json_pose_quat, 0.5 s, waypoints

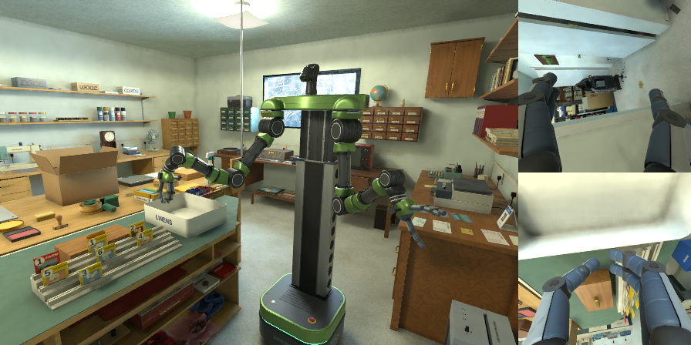R 664 -466 157, 23 10 -97, -2 99 10, 13, tips 0 -16 145, 12 14 147, -12 14 146. L 369 637 196, 55 78 -31, -18 -25 -95, 126, tips 0 75 145, 12 -74 147, -12 -74 147. Base. Camera 1431 666 587, -79 -57 -22, -59 81 1
{"right": {"position": [0.664, -0.466, 0.157], "rotation": [0.117, -0.006, 0.992, 0.052], "gripper": 0.013, "thumb": [0.000, -0.016, 0.145], "index": [0.012, 0.014, 0.147], "middle": [-0.012, 0.014, 0.146]}, "left": {"position": [0.369, 0.637, 0.196], "rotation": [0.560, -0.772, 0.243, -0.176], "gripper": 0.126, "thumb": [0.000, 0.075, 0.145], "index": [0.012, -0.074, 0.147], "middle": [-0.012, -0.074, 0.147]}, "base": [0.000, 0.000, 0.000]}

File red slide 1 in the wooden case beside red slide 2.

{"right": {"position": [0.803, -0.405, 0.167], "rotation": [0.113, -0.008, 0.992, 0.046], "gripper": 0.014, "index": [0.012, 0.015, 0.147], "middle": [-0.012, 0.015, 0.146]}, "left": {"position": [0.368, 0.637, 0.196], "rotation": [0.561, -0.771, 0.243, -0.177]}, "base": [0.002, 0.000, 0.000]}
